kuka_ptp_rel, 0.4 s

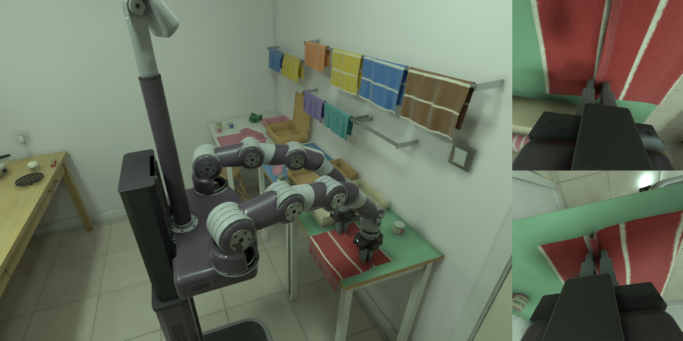R joints -12 85 5 46 0 45 102, 585 -81 13, 0 0 -100, -100 1 0, 14. L joints -10 84 4 48 0 44 -80, 582 92 14, -1 0 -100, -100 0 1, 16. Torso joints 779. Base. Camera -22 -774 927, 23 83 -50, 95 -30 -6

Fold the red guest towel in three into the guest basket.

R: GRIP(10.7)
L: PTP_REL {A1 -0.08, A2 -0.09, A3 0.07, A4 0.11, A5 -0.22, A6 -0.18, A7 0.25}
L: GRIP(8.6)
